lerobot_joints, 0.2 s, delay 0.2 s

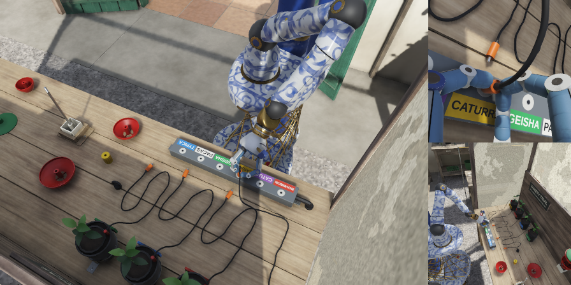R joints -90 48 -55 137 9 -21 128, 484 195 860, 76 -2 -65, 10 -98 16, 7, tips 0 -17 134, 5 6 131, -5 8 130. Torso joints 501. Base. Camera 903 477 1805, -41 -37 -83, -62 78 -4
{"j1.pos": -90.1, "j2.pos": 48.3, "j3.pos": -55.1, "j4.pos": 137.1, "j5.pos": 9.0, "j6.pos": -20.7, "j7.pos": 127.8, "grip.pos": 5, "thumb_x.pos": 0.0, "thumb_y.pos": -16.8, "thumb_z.pos": 133.6, "index_x.pos": 5.4, "index_y.pos": 5.7, "index_z.pos": 130.8, "middle_x.pos": -5.5, "middle_y.pos": 8.1, "middle_z.pos": 130.4, "t1.pos": 501.4, "forward.pos": 0.0, "left.pos": 0.0, "turn_left.pos": 0.0}

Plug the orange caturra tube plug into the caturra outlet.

{"j1.pos": -85.6, "j2.pos": 41.0, "j3.pos": -53.1, "j4.pos": 136.6, "j5.pos": 3.1, "j6.pos": -16.8, "j7.pos": 125.8, "grip.pos": 22, "thumb_x.pos": 0.0, "thumb_y.pos": -24.4, "thumb_z.pos": 133.3, "index_x.pos": 21.7, "index_y.pos": 12.3, "index_z.pos": 132.9, "middle_x.pos": -20.6, "middle_y.pos": 13.4, "middle_z.pos": 132.5, "t1.pos": 501.7, "forward.pos": -0.1, "left.pos": 0.1, "turn_left.pos": 0.0}
